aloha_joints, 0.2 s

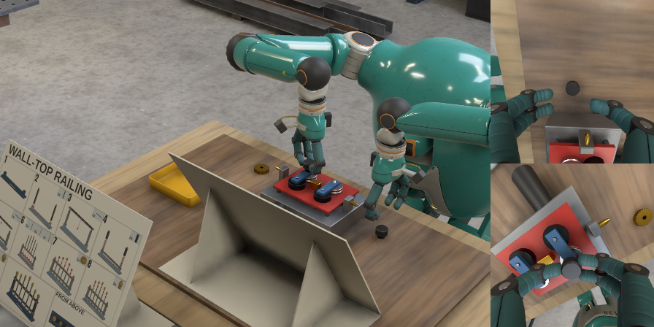R joints 122 49 -64 104 104 -101 -162, 448 -35 108, -1 1 -100, -38 -92 0, 20, tips 0 -22 130, 12 15 131, -12 15 131. L joints 140 76 -95 124 -69 81 82, 414 164 77, 0 2 -100, 99 15 1, 49, tips 0 32 132, 12 -34 135, -12 -33 135. Torso joints 362. Base. Camera 1591 1067 1082, -56 -65 -52, -76 65 1
[2.439, 1.320, -1.658, 2.167, -1.198, 1.418, 1.437, 0.39, 0.000, 0.032, 0.132, 0.012, -0.034, 0.135, -0.012, -0.033, 0.135, 2.134, 0.848, -1.120, 1.818, 1.814, -1.760, -2.831, 0.16, 0.000, -0.022, 0.130, 0.012, 0.015, 0.131, -0.012, 0.015, 0.131, 0.362, 0.000, 0.000, 0.000]

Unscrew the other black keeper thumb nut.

[2.439, 1.320, -1.658, 2.166, -1.198, 1.418, 1.437, 0.73, 0.000, 0.058, 0.146, 0.012, -0.058, 0.146, -0.012, -0.057, 0.146, 2.140, 0.850, -1.129, 1.814, 1.816, -1.752, -2.662, 0.18, 0.000, -0.024, 0.130, 0.012, 0.018, 0.131, -0.012, 0.017, 0.131, 0.362, 0.000, 0.000, 0.000]
